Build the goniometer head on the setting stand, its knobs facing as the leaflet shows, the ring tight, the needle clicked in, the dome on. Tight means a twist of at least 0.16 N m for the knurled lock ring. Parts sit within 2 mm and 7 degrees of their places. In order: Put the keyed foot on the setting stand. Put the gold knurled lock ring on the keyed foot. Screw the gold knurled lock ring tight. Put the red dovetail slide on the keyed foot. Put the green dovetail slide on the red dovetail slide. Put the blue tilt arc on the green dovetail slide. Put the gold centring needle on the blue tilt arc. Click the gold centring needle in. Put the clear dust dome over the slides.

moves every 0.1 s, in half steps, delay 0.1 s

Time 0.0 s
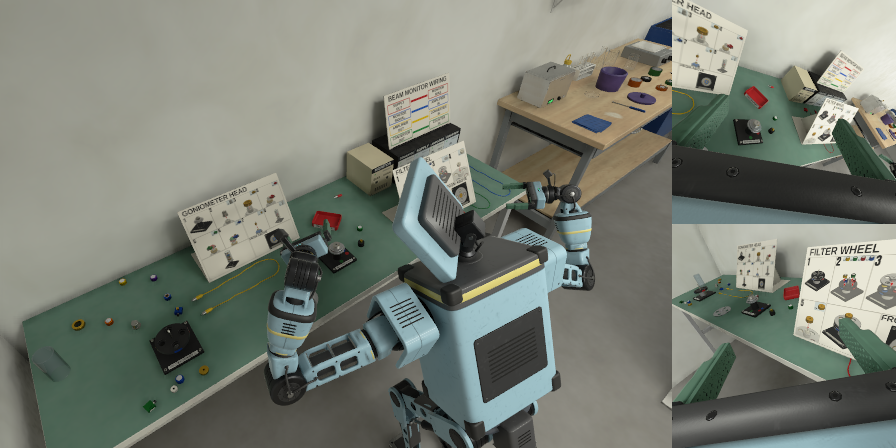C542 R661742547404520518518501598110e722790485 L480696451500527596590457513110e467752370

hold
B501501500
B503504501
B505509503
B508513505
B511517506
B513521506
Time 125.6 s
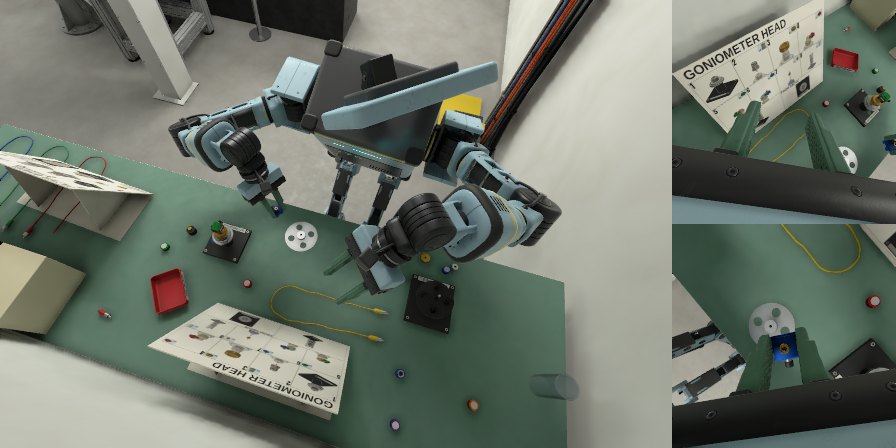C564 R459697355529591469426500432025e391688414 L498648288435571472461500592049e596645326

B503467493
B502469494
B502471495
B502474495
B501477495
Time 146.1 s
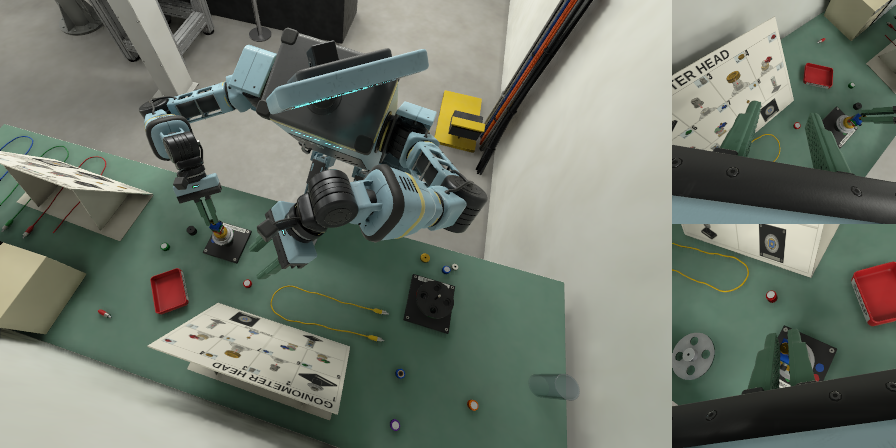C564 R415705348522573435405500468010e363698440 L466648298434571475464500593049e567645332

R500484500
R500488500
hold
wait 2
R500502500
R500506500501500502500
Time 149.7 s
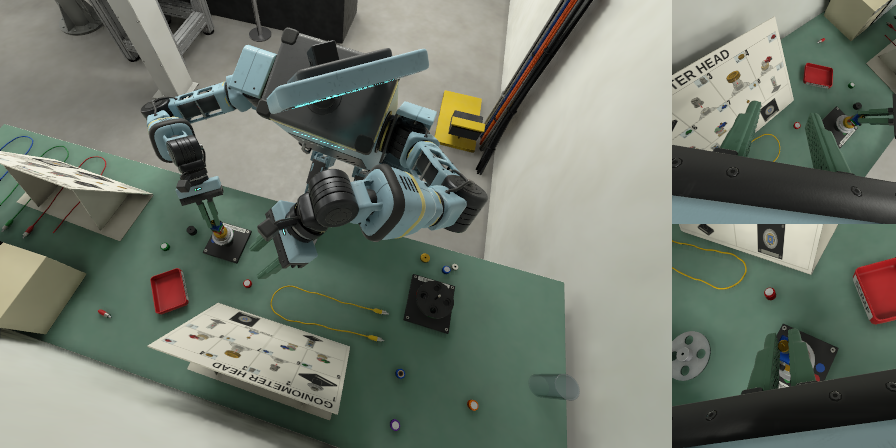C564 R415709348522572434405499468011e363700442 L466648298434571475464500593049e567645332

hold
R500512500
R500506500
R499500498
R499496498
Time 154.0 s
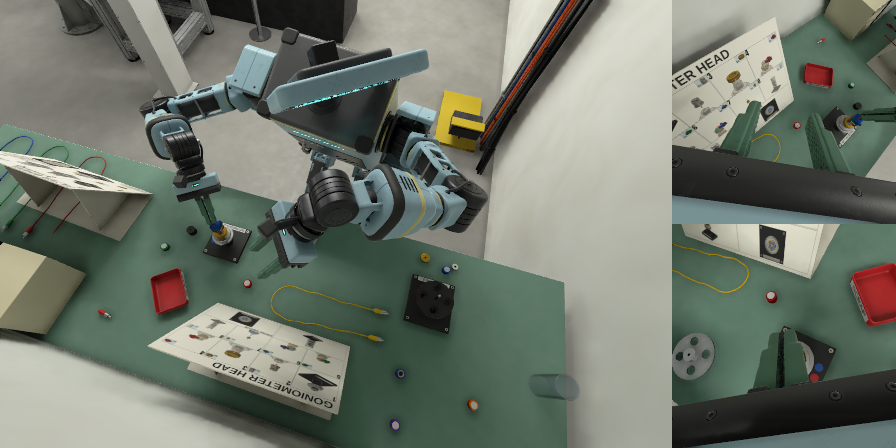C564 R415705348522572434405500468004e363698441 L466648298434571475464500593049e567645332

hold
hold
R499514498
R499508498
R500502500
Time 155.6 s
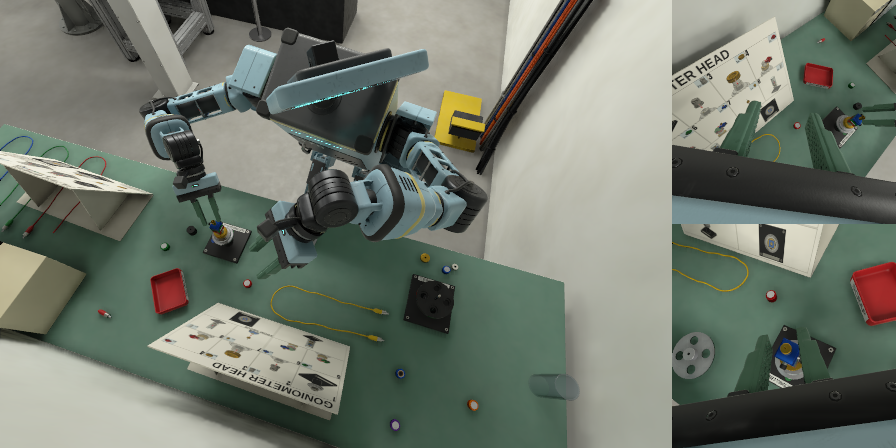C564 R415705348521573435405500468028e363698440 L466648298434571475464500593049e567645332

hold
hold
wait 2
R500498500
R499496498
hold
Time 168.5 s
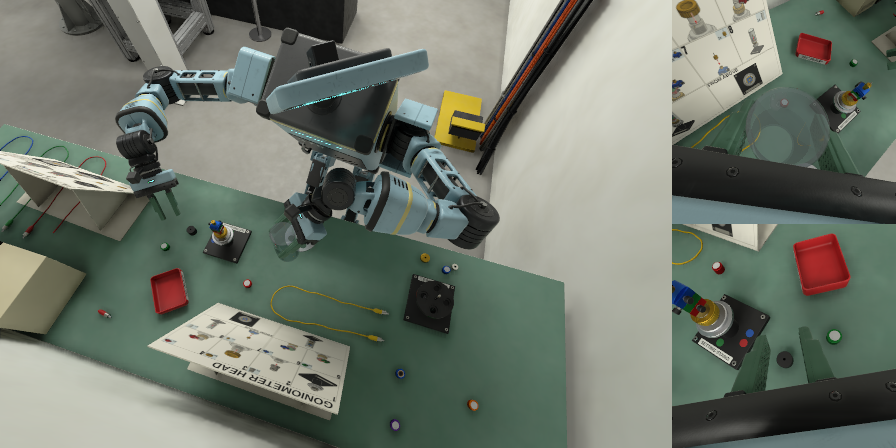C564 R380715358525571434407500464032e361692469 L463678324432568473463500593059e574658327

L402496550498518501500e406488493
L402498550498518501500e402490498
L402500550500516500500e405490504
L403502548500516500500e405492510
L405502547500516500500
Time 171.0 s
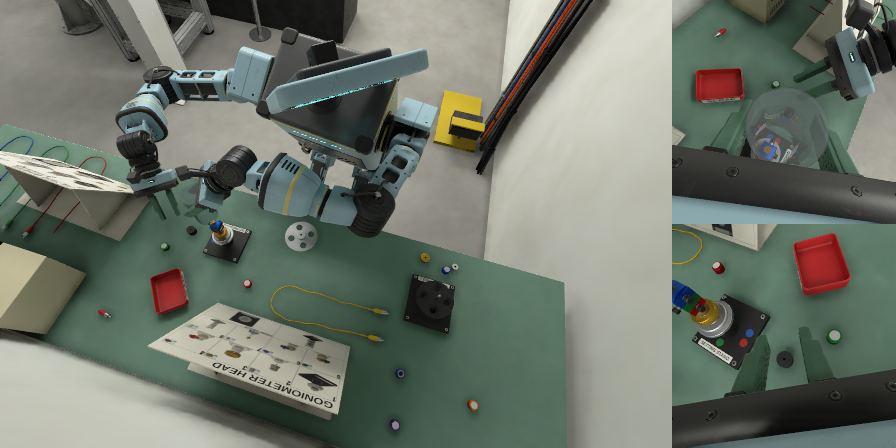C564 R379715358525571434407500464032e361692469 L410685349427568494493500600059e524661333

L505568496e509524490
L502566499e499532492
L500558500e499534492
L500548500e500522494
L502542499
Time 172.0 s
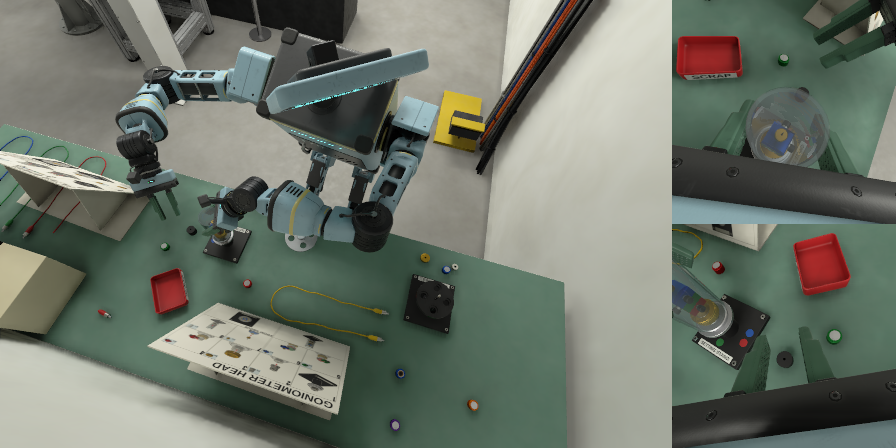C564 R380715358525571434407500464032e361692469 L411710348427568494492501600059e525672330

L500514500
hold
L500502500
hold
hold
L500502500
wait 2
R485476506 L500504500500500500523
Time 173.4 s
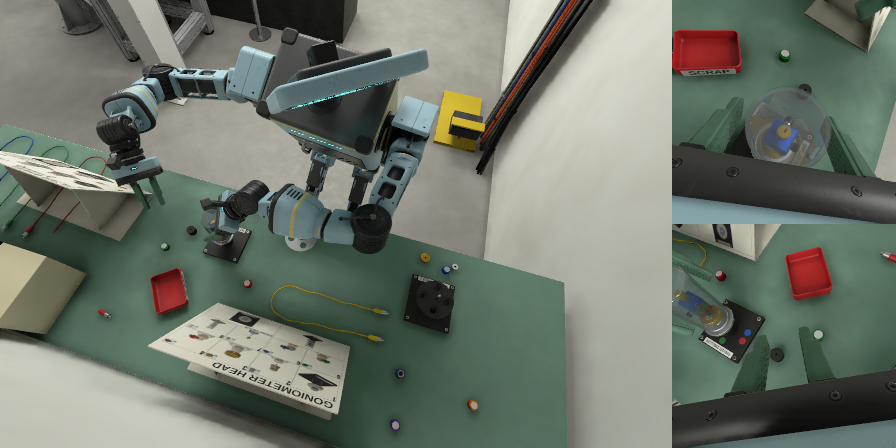C564 R370699362526571434407500464032e361689469 L411713348427568494492501600082e525674330

R465438514501498502500 L509486501
R474454510 L518474501
R487476505 L526464500
R496492501 L535454501
L544442502
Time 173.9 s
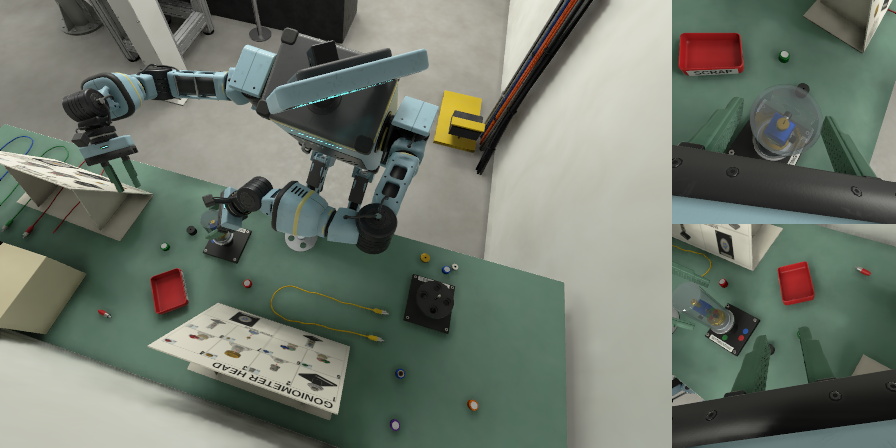C564 R363686366526571434407500463032e360687466 L416707348427568494492501600082e530670328

L553434502e549454493
Re501496502 L562430503e554454495
L568430503499500498500
L570432502
L570438502
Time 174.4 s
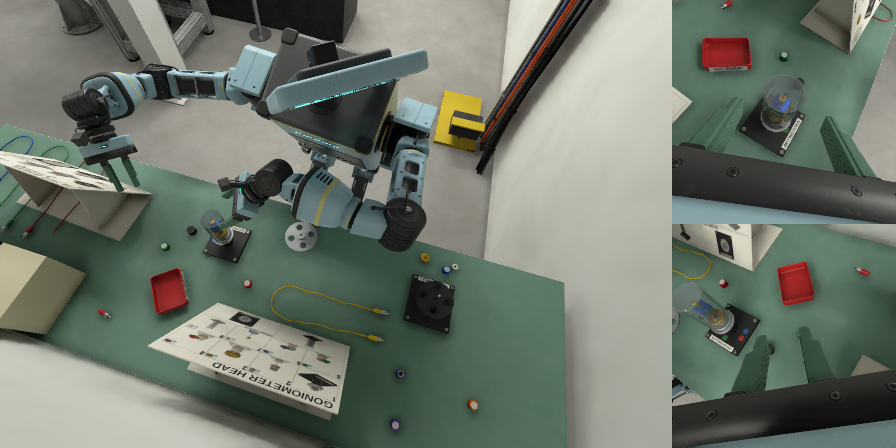C564 R363686366526571434407500463032e360687466 L432688349427568494492501600082e545659327

L557450503
L542464502
L522482502
hold
hold
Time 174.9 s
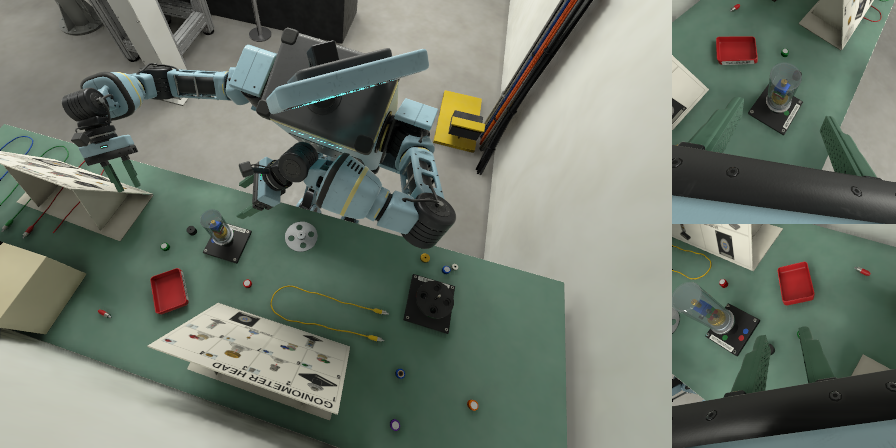C564 R363686366526571434407500463032e360687466 L444678350427568494493501600082e554655327

hold
hold
hold
hold
hold
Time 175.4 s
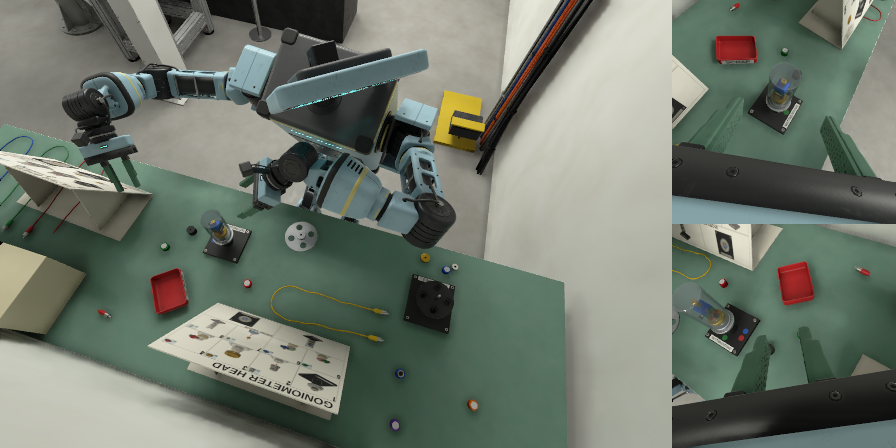C564 R363686366526571434407500463032e360687466 L443678350427568494493501600082e554655327

hold
hold
hold
hold
hold
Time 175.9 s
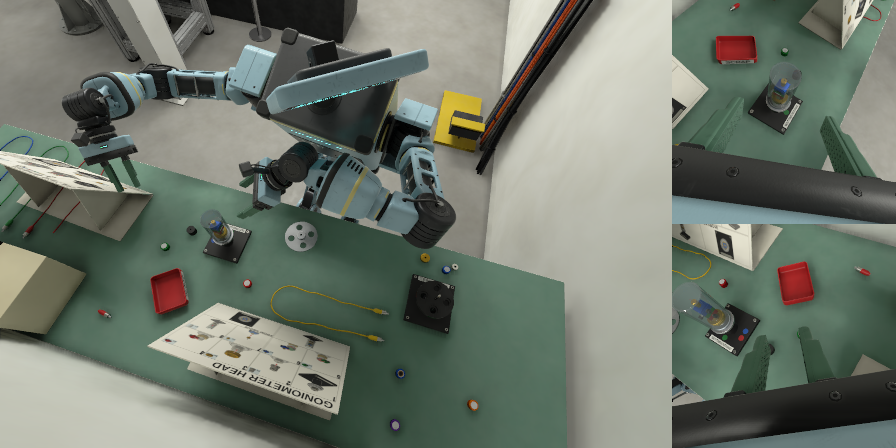C564 R363686366526571434407500463032e360687466 L443678350427568494493501600082e554655327

done
